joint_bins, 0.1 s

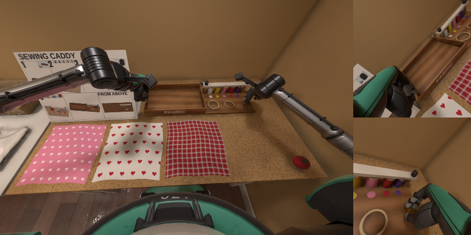R joints 26 58 -28 107 22 -77 73, 530 -379 846, 9 0 -100, 77 -64 7, 9, tips 15 33 124, 24 56 126, 6 58 125, -10 42 56, -22 42 51. L joints 75 56 -72 129 50 -77 57, 451 107 953, 0 0 -100, -96 26 0, 0, tips 21 -44 80, 17 -48 125, 6 -44 74, -10 -40 66, -22 -39 60. Torso joints 252. Base. Camera 126 -3 1294, 57 -2 -82, -4 -100 0

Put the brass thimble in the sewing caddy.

128 127 128 127 127 129 128 0 128 128 128 128 128 128 128 128 128 128 128 128 128 128 128 128 128 128 128 128 128 128 0 128 128 128 128 128 128 128 128 128 128 128 128 128 128 128 128 128 128 128
